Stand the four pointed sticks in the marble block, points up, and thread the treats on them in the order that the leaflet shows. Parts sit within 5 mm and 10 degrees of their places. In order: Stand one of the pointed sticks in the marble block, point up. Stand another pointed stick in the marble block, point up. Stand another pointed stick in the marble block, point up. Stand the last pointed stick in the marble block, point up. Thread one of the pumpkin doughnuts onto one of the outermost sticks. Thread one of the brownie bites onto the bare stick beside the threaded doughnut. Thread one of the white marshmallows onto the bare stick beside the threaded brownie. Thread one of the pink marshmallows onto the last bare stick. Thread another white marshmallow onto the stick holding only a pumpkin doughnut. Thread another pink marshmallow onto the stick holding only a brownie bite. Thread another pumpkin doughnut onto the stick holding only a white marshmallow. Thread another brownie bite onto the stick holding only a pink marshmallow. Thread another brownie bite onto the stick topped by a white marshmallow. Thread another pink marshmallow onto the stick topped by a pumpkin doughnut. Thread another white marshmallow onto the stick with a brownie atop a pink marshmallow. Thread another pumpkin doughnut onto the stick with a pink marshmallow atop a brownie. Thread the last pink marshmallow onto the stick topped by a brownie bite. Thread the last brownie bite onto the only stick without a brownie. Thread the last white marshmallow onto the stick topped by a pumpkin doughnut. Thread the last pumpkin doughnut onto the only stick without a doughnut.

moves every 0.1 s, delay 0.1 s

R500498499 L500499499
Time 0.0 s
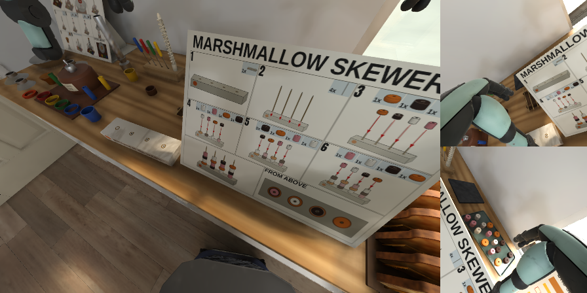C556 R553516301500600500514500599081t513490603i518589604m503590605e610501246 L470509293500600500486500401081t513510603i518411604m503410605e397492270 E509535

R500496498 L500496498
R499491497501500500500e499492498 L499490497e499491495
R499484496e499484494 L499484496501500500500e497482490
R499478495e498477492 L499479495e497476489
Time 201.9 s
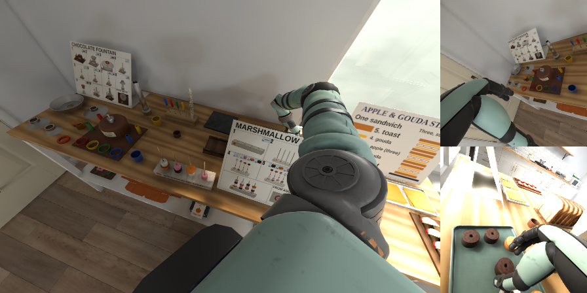C551 R602639389526595516554500416046t513510605i518568605m504569605e570554343 L411522282500600500563500422081t513510603i518411604m503410605e391497200 E461547

R500498499
hold
R500499498t500502500i499497500m500497500
R501504495500499500500t500505500i499495500m500495500
R502510492i500495500m500495500
R502513493t500505500i500495500m500495500
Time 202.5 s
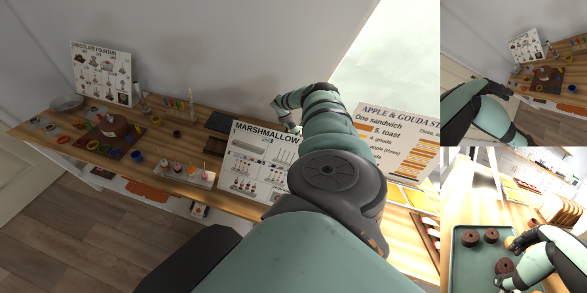C551 R602640388526595516554499416042t513512605i518566605m504566605e570555343 L411522282500600500563500422081t513510603i518411604m503410605e391497200 E461547

R501513495501500501500t500505500i500495500m500495500
R500509497i500495500m500495500
R500504498t500505500i500495500m500495500
Rt500505500i500495500m500495500
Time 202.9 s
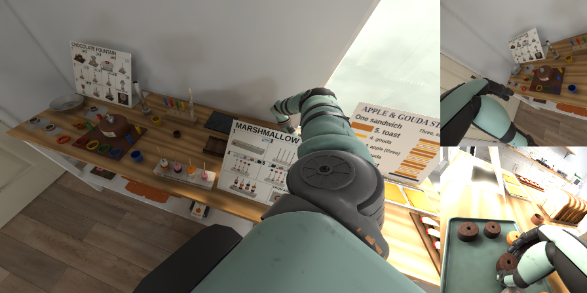C551 R603646387525595517554500416030t513518605i518560605m504560605e570558342 L411522282500600500563500422081t513510603i518411604m503410605e391497200 E461547

Rt500502500i500494500m500497500
Rt500504499i500498499m500499499
R499496499t500508498i500496499m500498499
R499486499t501513497i500495498m500497499
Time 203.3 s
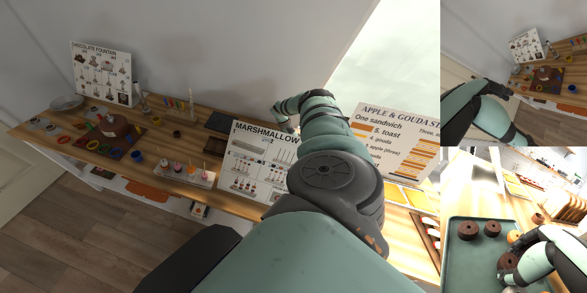C551 R602646387525595517554500416025t513519605i518556605m504557605e570559342 L411522282500600500563500422081t513510603i518411604m503410605e391497200 E461547

R498476500i500494498m500496499
R486474503500499500500i499492498m500495498
R471477508500498500500
R460485514500497499500
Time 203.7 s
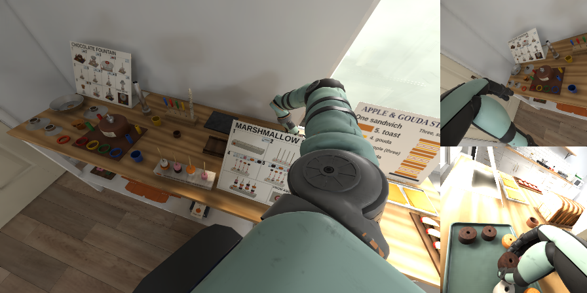C551 R598638388525595517555501417022t513521604i518555605m504556605e571552342 L411522282500600500563500422081t513510603i518411604m503410605e391497200 E461547

R453494517500497499500m500496499
R450498518500496500500
R450498517500496500500
R450496515500496500500
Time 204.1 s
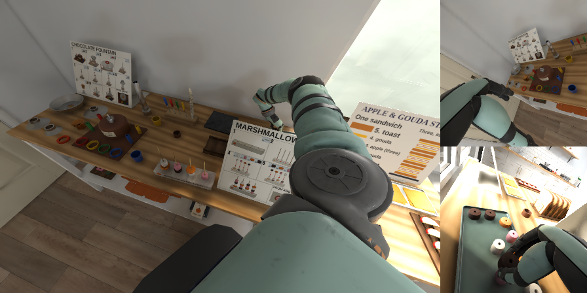C551 R578635396524595518560500420021t513522604i517555605m504556605e561552346 L411522282500600500563500422081t513510603i518411604m503410605e391497200 E461547

R450495513500496500500
R449494509501495500500
R448492504501494500500
R449489497500494500500
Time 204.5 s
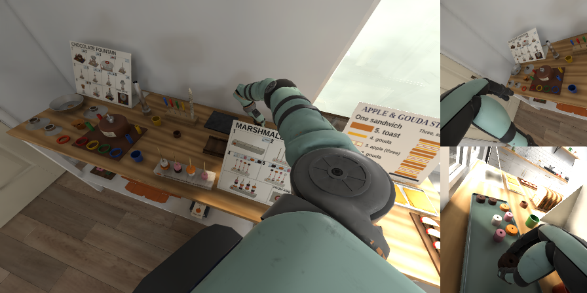C551 R555634402523595520565500424021t513522604i517555605m504555605e545557348 L412522282500600500563500422081t513510603i518411604m503410605e392496200 E461547

R450486491500493500500
R453484484500493500500
R456483478500493500500
R459481473500493500500e490473498
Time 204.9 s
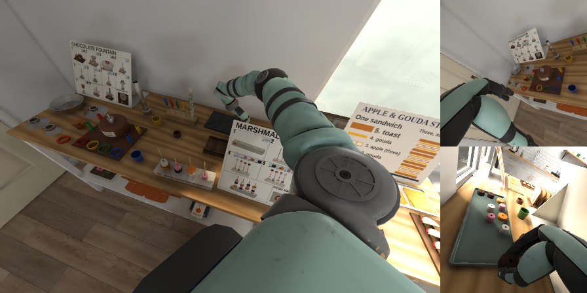C551 R533628397521595523573500431021t513522604i517554605m504555605e537550349 L412522282500600500563500422081t513510603i518411604m503410605e392496200 E461547

R462479468500493501500e492471498
R464479465500492501500
R466479464499492500500
R467479464499493500500
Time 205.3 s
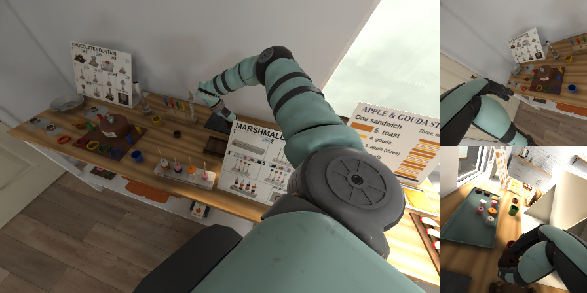C551 R516620384518595526581501441021t513522604i517554605m504555605e534538348 L412522282500600500563500422081t513510603i518411604m503410605e392497200 E461547

R467479463499493500500
R466479463499493500500
R467479463500493500500
R469480461500492500500t500510497
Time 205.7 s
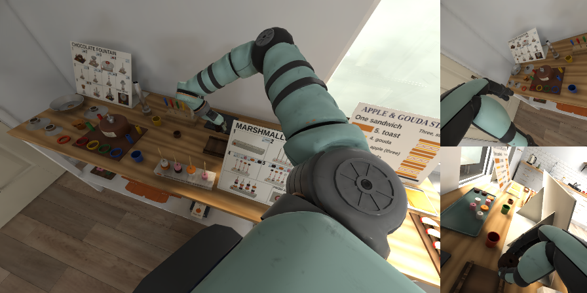C551 R501611368515595528587501451021t513522604i517554605m504555605e529529346 L412522282500600500563500422081t513510603i518411604m503410605e392497200 E461547

R474481458499490499500
R485484453499488499500
R497488449499486500500
R509493449499484500500
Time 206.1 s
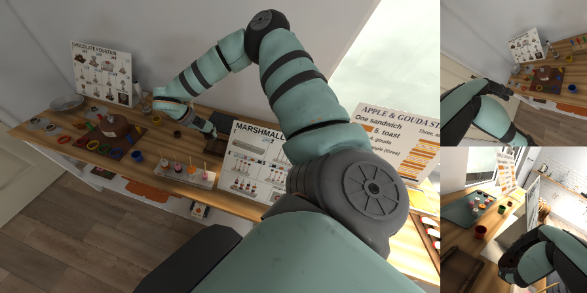C551 R492604350510595531594501467020t513522604i517555605m504555605e523522343 L412522282500600500563500422081t513510603i518411604m503410605e392496200 E461547

R517496451499484500500
R517498459499487500500
R513498470499490500500
R507499483499495499500
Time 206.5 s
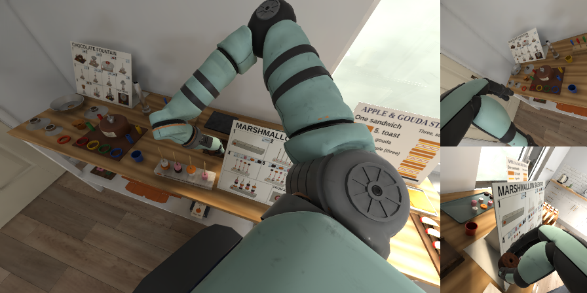C551 R497602331503594533599501488020t512522604i517555605m504555605e524519342 L412522282500600500563500422081t513510603i518411604m503410605e392497200 E461547

hold
hold
hold
R492499495
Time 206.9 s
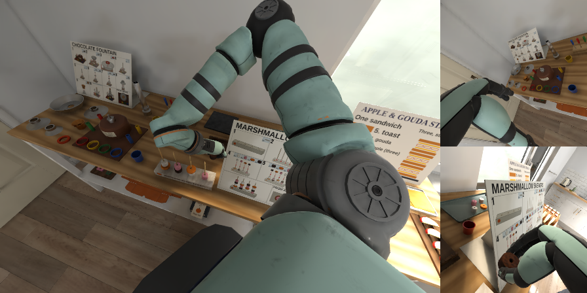C551 R499603328503595532600500491020t512522604i517555605m504555605e523518342 L411522282500600500563500422081t513510603i518411604m503410605e392497200 E461547

R483500491
R482502491
R486504493
R493505496
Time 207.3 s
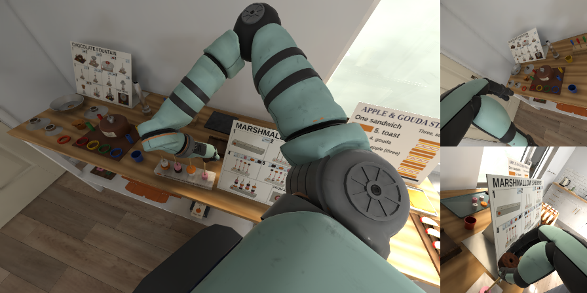C551 R492604325503595532600500491020t512522604i517555605m504555605e517520340 L411522282500600500563500422081t513510603i518411604m503410605e392497200 E461547

R499506499
R502506500
R502505500
R501503499
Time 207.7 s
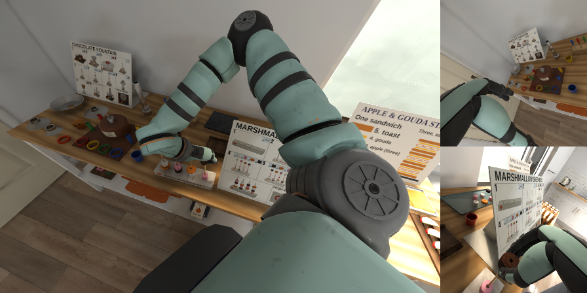C551 R491607325503595532600500491020t512522604i517555605m504555605e514523340 L412522282500600500563500422081t513510603i518411604m503410605e392497200 E461547

hold
hold
hold
R501510500
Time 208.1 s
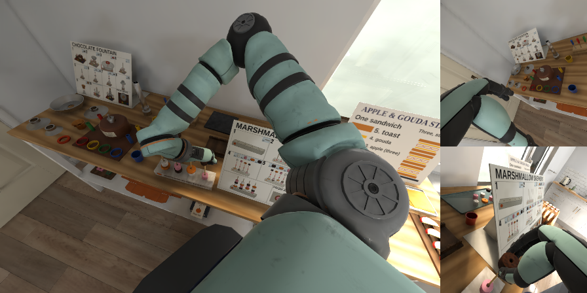C551 R491608325503595532600500491020t512522604i517555605m504555605e514524341 L412522282500600500563500422081t513510603i518411604m503410605e392497200 E461547

R500522501
R500531502
R500536502
R501535501
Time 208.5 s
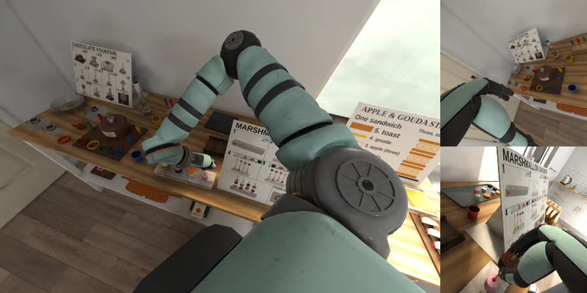C551 R491619326504595532600499491020t512522604i517555605m504555605e511530341 L411522282500600500563500422081t513510603i518411604m503410605e392497200 E461547

R501530501
R501522500
R501514500
R501506500
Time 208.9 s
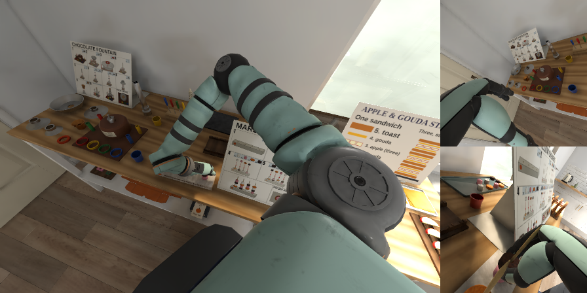C551 R491631326504595532600499491020t512522604i517555605m504555605e508541341 L412522282500600500563500422081t513510603i518411604m503410605e392497200 E461547

hold
hold
R501500499t500507499i500495499m500498500
Rt500502500i500498500m500499500
Rt500499500i500501500m500501500
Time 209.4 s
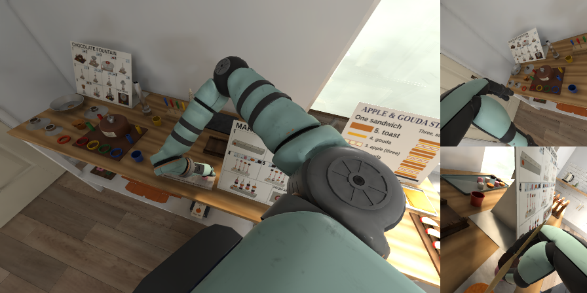C551 R491633326503595532600500491020t512522604i517555605m504556605e508543341 L412522282500600500563500422081t513510603i518411604m503410605e392497200 E461547

R500498500t500499500i500501500
R500492499t500499500i500502500m500502500
R501484498t500498500i500502500m500503500
R501474498t500495500i500507500m500506500
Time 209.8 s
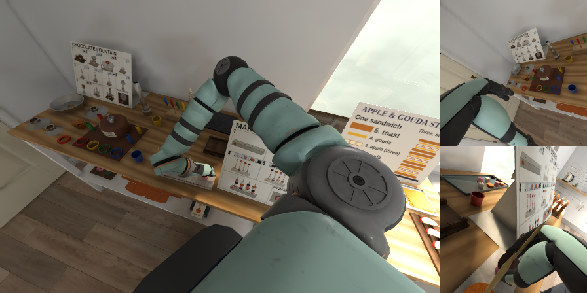C551 R490632326503595532600500491024t512520604i517556605m504557605e508542341 L412522282500600500563500422081t513510603i518411604m503410605e392497200 E461547

R501466499t501493500i500508500m500507500
R501459499t501495500i500506500
R501456499
R500456503
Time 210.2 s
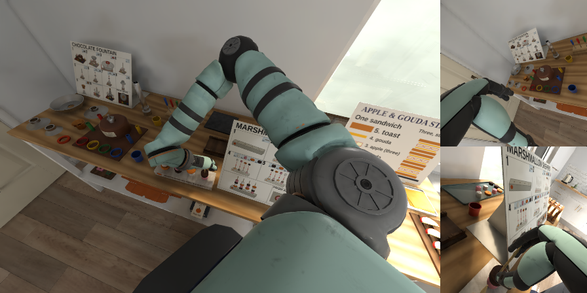C551 R491618326503595532600500491037t513514604i517564605m504564605e511531341 L412522282500600500563500422081t513510603i518411604m503410605e392497200 E461547

R499460508
R500471513
R500483517
R500492512
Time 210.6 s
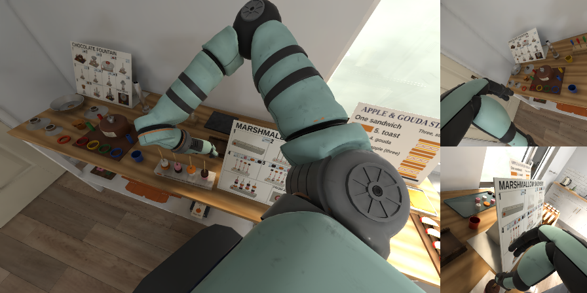C551 R490601329503595532600500491039t513514604i517565605m504565605e517518340 L412522282500600500563500422081t513510603i518411604m503410605e392497200 E461547

hold
hold
hold
R499499499 B499500499
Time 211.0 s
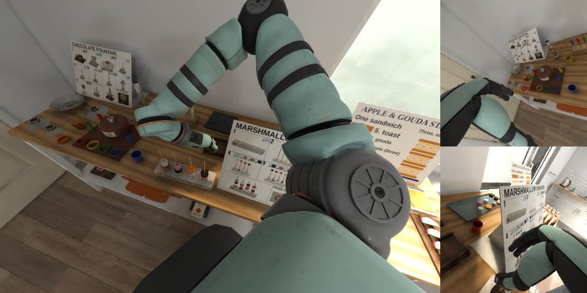C551 R490600332503595532600500491039t513514604i517565605m504565605e518516339 L412522282500600500563500422081t513510603i518411604m503410605e392497200 E461547

R495499499500499500500 B498499496
R490498499500498500500 B497497493
R486498500501497501500 B495495489
R483499500500497501500 B492495485
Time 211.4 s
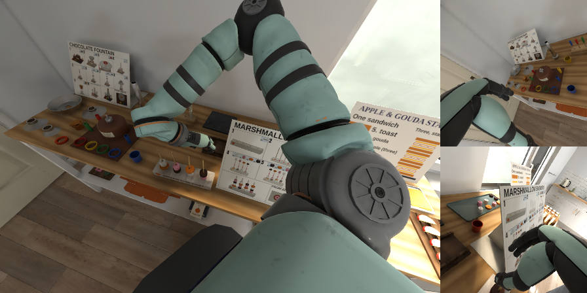C551 R487600332503595532600500492039t513514604i517565605m504565605e516516339 L412522282500600500563500422081t513510603i518411604m503410605e392497200 E461547

R479499500500497501500 B491494482
R476498498500496501500 B491493481
R474498498500495500500 B490493480
R473499499500495500500 B489493479
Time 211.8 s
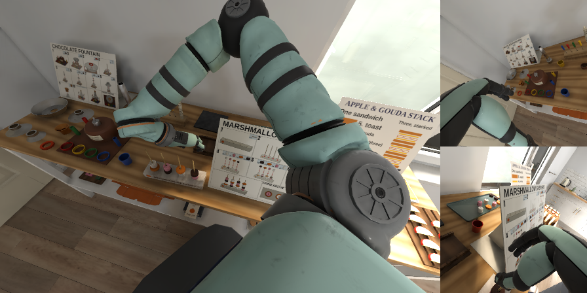C551 R477600332501595532600500497039t513514604i517565605m504565605e508517336 L412522282500600500563500422081t513510603i518411604m503410605e392496200 E461547

R474499498501496501500 B490492480
R477499497501496501500 B491493481
R480499498500496501500 B492494483
R483498498 B493495486
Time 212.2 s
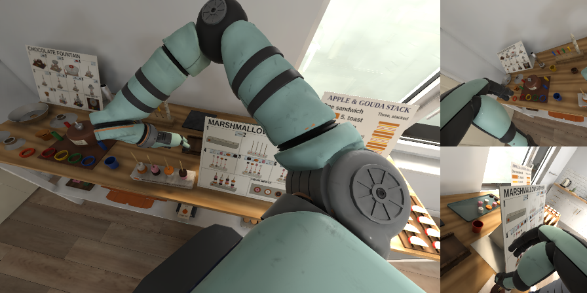C551 R466600331499594533600500504039t513514604i517565605m504565605e499518331 L412522282500600500563500422081t513510603i518411604m503410605e392497200 E461547

R487498498500498500500 B494496489
R492499498500498500500 B496497493
hold
hold
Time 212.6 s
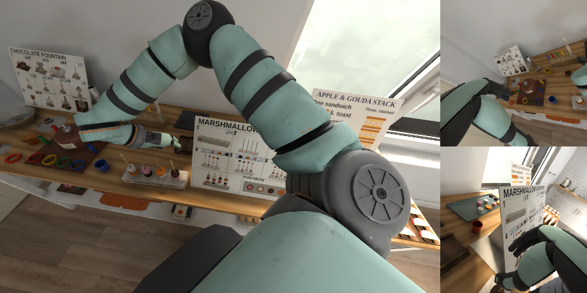C551 R459600331498595532600500507039t513514604i517565605m504565605e495519328 L411522282500600500563500422081t513510603i518411604m503410605e392497200 E461547

R500499500
hold
hold
hold
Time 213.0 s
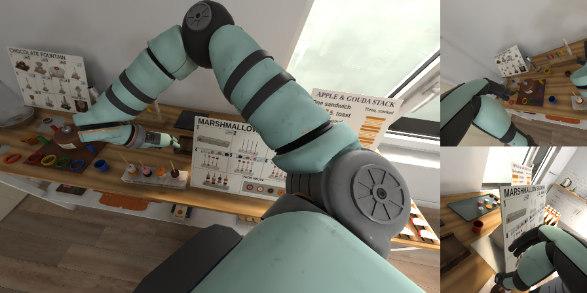C551 R459600331498595532600500507039t513514604i517565605m504565605e495519327 L412522282500600500563500422081t513510603i518411604m503410605e392497200 E461547

hold
hold
hold
R499503513500501500500t500498500i500502500m500502500
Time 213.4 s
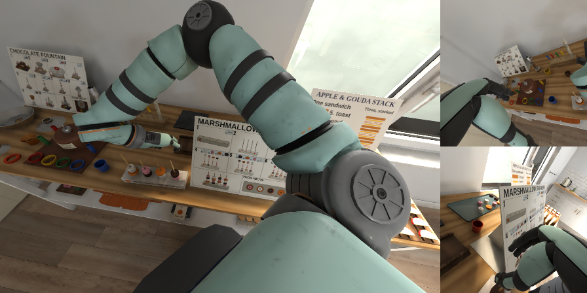C551 R459600331497595532600500507039t513514604i517565605m504565605e495519327 L412522282500600500563500422081t513510603i518411604m503410605e392497200 E461547

R497508528500503500500t500497500i500503500m500503500
R496513539500505500500
R496515547500505501500i500502500
R501515551500505501500
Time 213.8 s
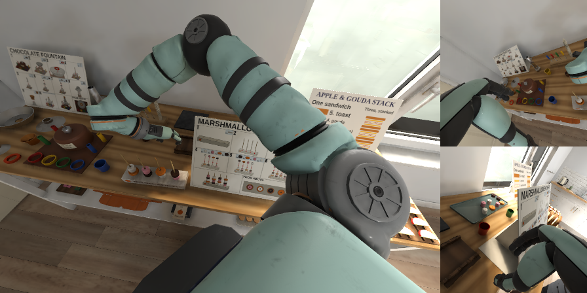C551 R457604344500595532600500502044t513511604i517567605m504568605e494523329 L412522282500600500563500422081t513510603i518411604m503410605e392497200 E461547

R509514551500506500500
R519512548501506501500
R528511545501506501500
R535509542501507500500
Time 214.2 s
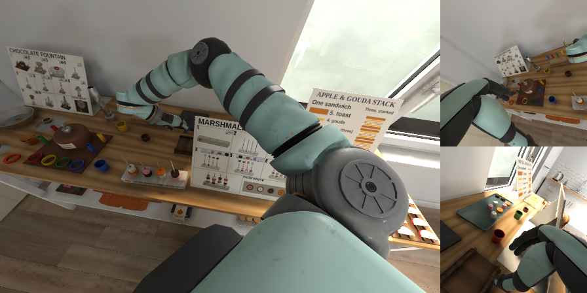C551 R463611366502595531600500492045t513511604i517568605m504568605e496532333 L412522282500600500563500422081t513510603i518411604m503410605e392497200 E461547

R539507539500507500500
R542506535500506501500
R544507532501505501500
R547507528501505500500
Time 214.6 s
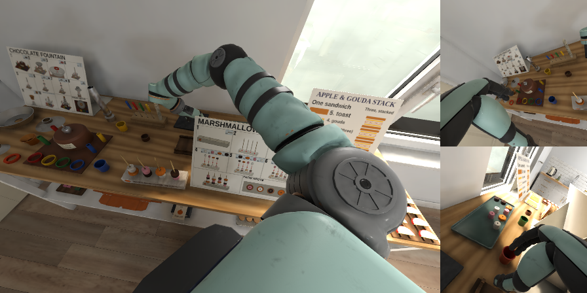C551 R479615383505595530598501482045t513511604i517568605m504568605e506536339 L412522282500600500563500422081t513510603i518411604m503410605e392497200 E461547

R549507524500504500500
R550507520500503500500
R551507515500503499500
R553507511500503500500
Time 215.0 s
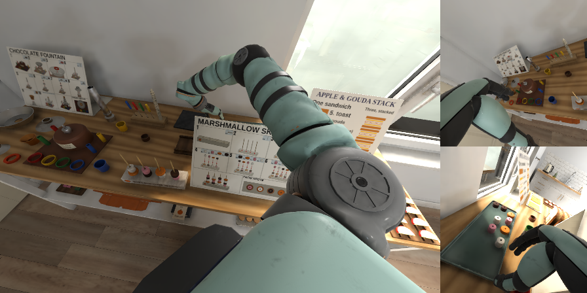C551 R501619393507595530597500477045t513511604i517568605m504568605e519537345 L412522282500600500563500422081t513510603i518411604m503410605e392497200 E461547

R554508508500502500500e543506508
R554507507
R554507507500502500500
R554507506
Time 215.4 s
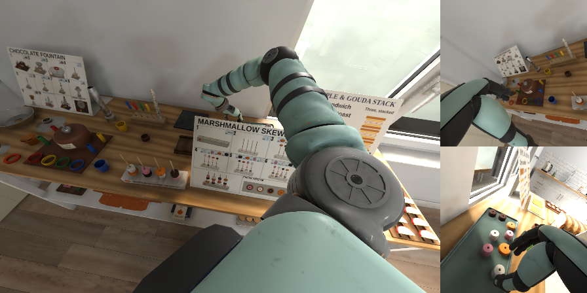C551 R524623397508595530597500474045t513511604i517568605m504568605e537538348 L412522282500600500563500422081t513510603i518411604m503410605e392497200 E461547

R554507506
R553507506500501500500
R553507506500502500500e531509496
R554507506501502499500e530511495
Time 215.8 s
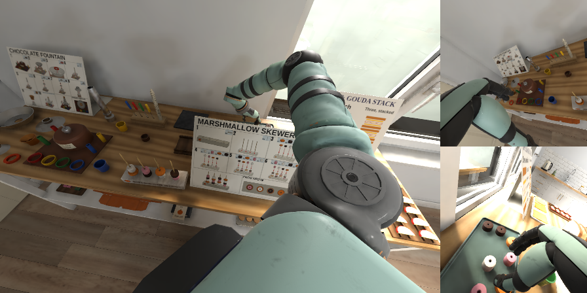C551 R548627401508595529596501472045t513511604i517568605m504568605e552538348 L412522282500600500563500422081t513510603i518411604m503410605e392497200 E461547

R554507506501502499500e524509495
R553507506
R549508505500501500500
R534516503
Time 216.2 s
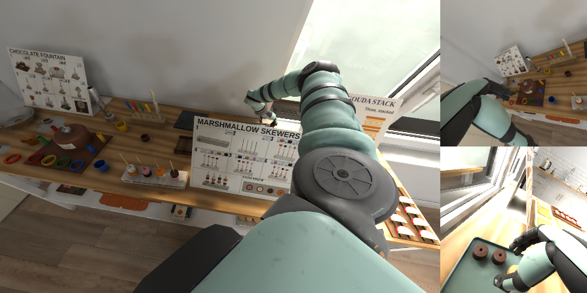C551 R571631404509595529595500469045t513511604i517568605m504568605e563542345 L411522282500600500563500422081t513510603i518411604m503410605e391497200 E461547

R518522501
R506515500
hold
hold
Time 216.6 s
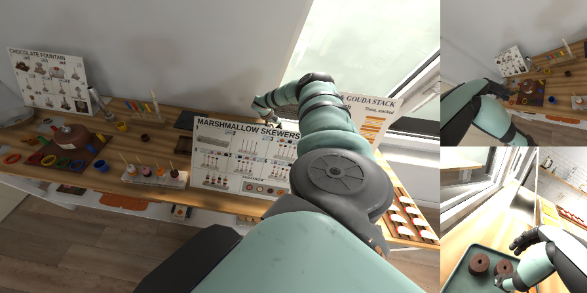C551 R579639405509595529595500469045t513511604i517568605m504568605e565549345 L411522282500600500563500422081t513510603i518411604m503410605e391497200 E461547

hold
hold
hold
hold
hold
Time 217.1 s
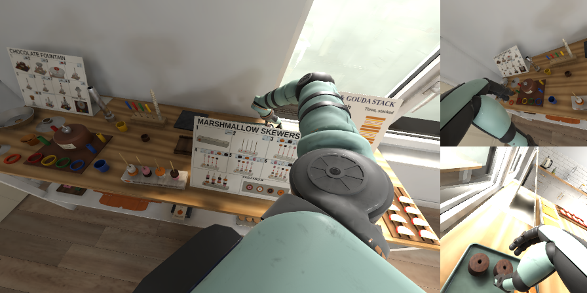C551 R579639405509595529595500469045t513511604i517568605m504568605e565549345 L411522282500600500563500422081t513510603i518411604m503410605e391497200 E461547

R499497498
hold
hold
hold
R502505497t500505500i500495500m500495500
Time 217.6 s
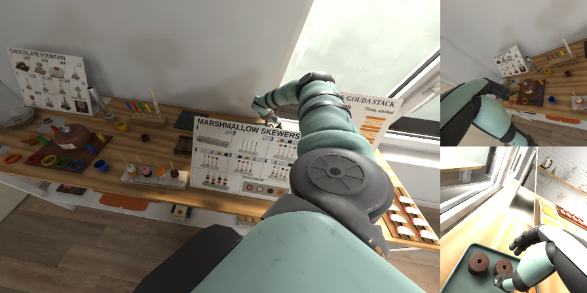C551 R578639405510595529595500469045t513511604i517568605m504568605e565549345 L411522282500600500563500422081t513510603i518411604m503410605e391497200 E461547

R504512496500501500500
R504514497t500505500i500495500m500495500
R502513497t500504500i500495500m500495500
R500509498t500504500i500494500m500495500
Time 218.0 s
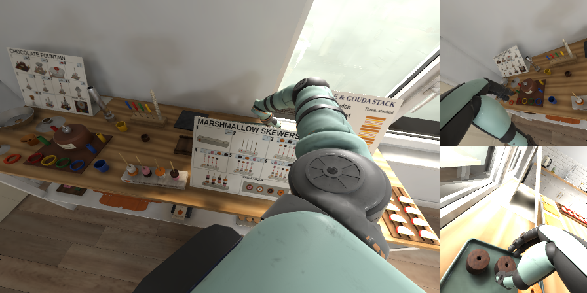C551 R580644404510595529595500468035t513516604i517563605m504563605e564553345 L411522283500600500563500422081t513510603i518411604m503410605e391497200 E461547

R499504498t500504500i500494500m500495500
Rt500504500i500494500m500495500
Rt500499500i500499500m500495500
Rt499500500i500498500m500499500
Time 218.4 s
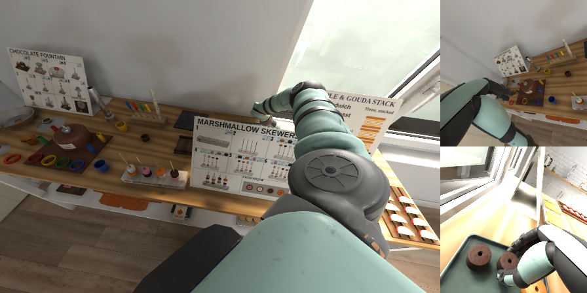C551 R580647404510595529595500468027t513518605i517557606m504557606e563555345 L411522282500600500563500422081t513510603i518411604m503410605e391497200 E461547

R500497499t500505499i500496499m500499499
R500486499t501511498i500493498m500499499
R498475500t501511498m500498499
R485471502500498500500m500497499
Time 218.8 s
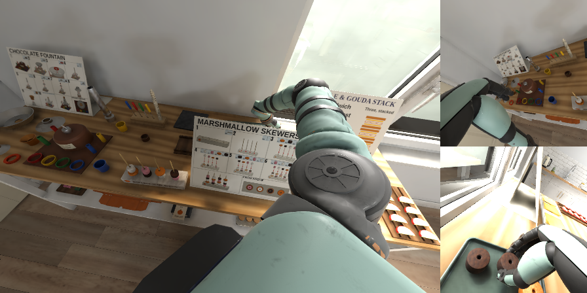C551 R580643404510595529595500468024t513520604i518555605m504557605e564553345 L411522282500600500563500422081t513510603i518411604m503410605e391497200 E461547

R469473505500496500500i500495498
R458479508500495500500t500508498m500496498
R451485510500495500500t500509498i500494499m500495499
R448488511500494500500m500496499
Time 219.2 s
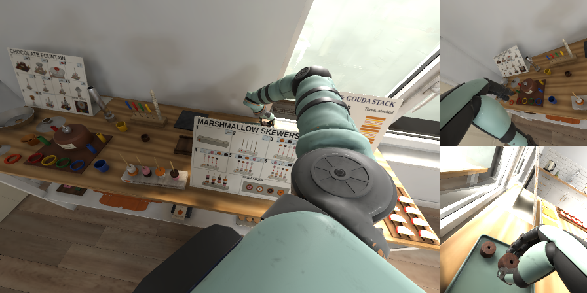C551 R565633408508595530597500474022t513521604i518554604m504556605e561546346 L411522283500600500563500422081t513510603i518411604m503410605e391497200 E461547

R448489512500494500500
R448489511501494500500t501510498i499494499m500496499
R449489510501494500500
R449488510500494500500
